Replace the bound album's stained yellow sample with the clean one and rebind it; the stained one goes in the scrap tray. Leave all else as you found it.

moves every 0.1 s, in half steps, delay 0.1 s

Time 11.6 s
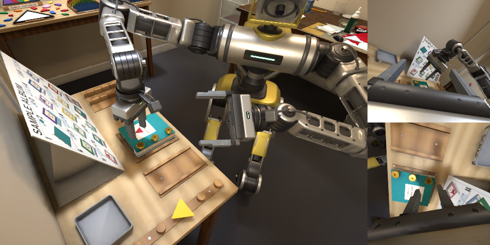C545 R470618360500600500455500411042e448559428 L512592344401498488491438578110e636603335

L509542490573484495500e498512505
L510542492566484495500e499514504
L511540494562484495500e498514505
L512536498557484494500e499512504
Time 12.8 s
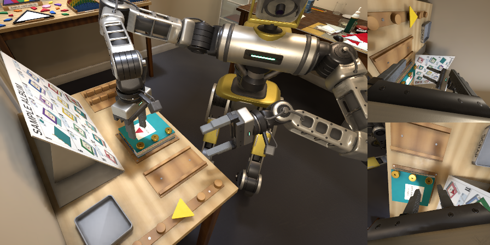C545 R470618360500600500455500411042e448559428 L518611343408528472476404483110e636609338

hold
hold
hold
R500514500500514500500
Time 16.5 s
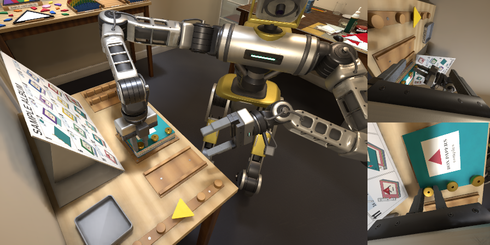C545 R470635359500600500564500577024e446569426 L518612343409529471476405481110e636610338

R499500503500378500500
R498500501500378500500
R498500501500378500500e500500500
R498500501500378500500
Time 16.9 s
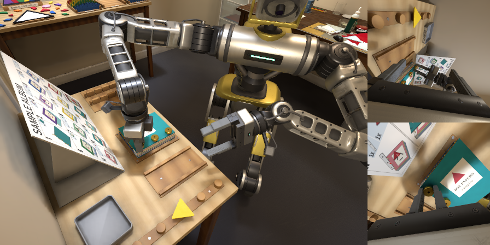C545 R470635359500600500480500598024e446569426 L518612343409529471476405481110e636610338

R498500501500378500500
R498500501500378500500
R497500499500378500500e500500500
R499500498500378500500
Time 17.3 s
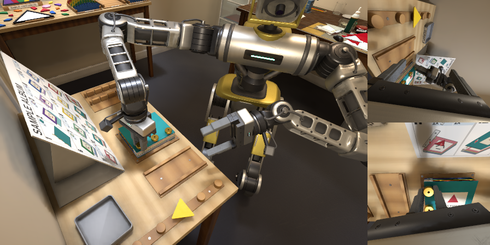C545 R470635359500600500411500546024e446570426 L518612343409529471476405481110e636610338

R499500498500386500510
R499500498500428500507
R500500500500472500500
hold
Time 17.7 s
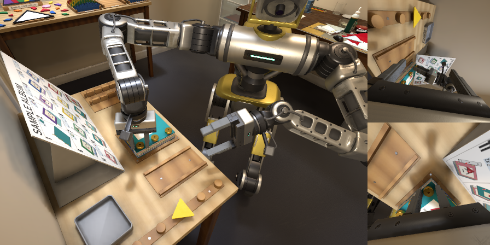C545 R470635359500600500402500482031e446570426 L518612343409529471476405481110e636610338

R500500500500508500500
R500500500500550500500e502492495
R500500500500596500500
R500500500500618500500
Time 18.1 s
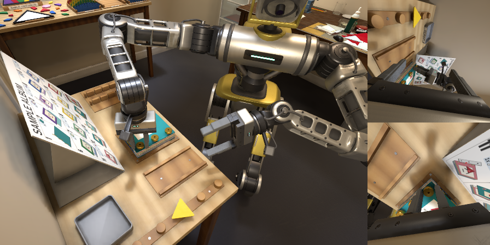C545 R470635359500600500400500506031e446569426 L518612343409529471476405481110e636610338

R500500500500622500500
R500500500500622500500e502492499
R500500500500622500500
R500500500500622500500
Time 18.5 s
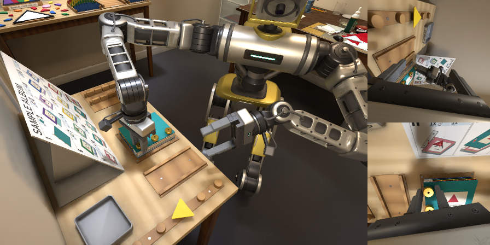C545 R470635359500600500442500581031e446569426 L518612343409529471476405481110e636610338

R500500500500622500500
R500500500500622500500
R500500500500622500500e502490499
R500500500500622500500
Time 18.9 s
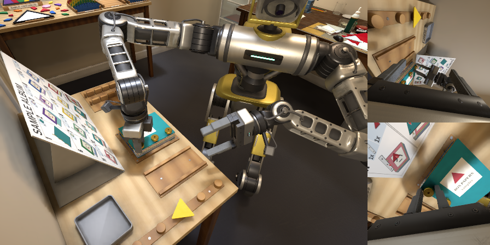C545 R470635359500600500527500596031e446568426 L518612343409529471476405481110e636610338

R502498499500622500500
R500500500500622500500
R500500500500622500500
R500500500500622500500e502490499
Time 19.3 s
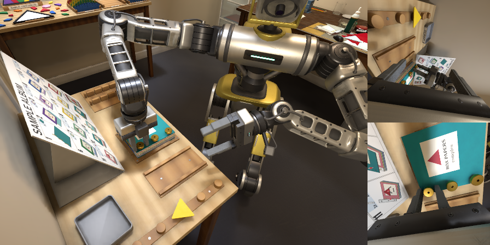C545 R470635359500600500592500539031e446568426 L518612343409529471476405481110e636610338

R500500500500622500500
R500500500501622502500
R500500500500622500500
R500500500500622500500
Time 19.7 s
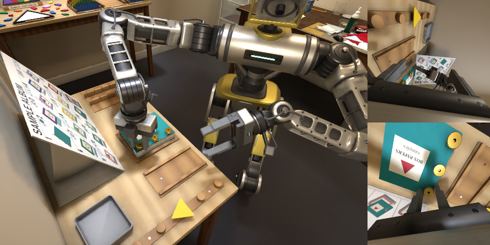C545 R470635359500600500588500452031e446567426 L518612343409529471476405481110e636610338

R500500500500622500500e502492499
R500500500500622500500
R500500500500622500500
R500500500500622500500
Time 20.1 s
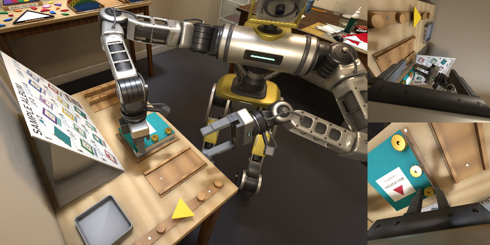C545 R470635359500600500506500400031e447566426 L518612343409529471476405481110e636610338

R500500500500622500500e503490497
R500500500500622500500
R500500500500614500500
R500500500502572499500
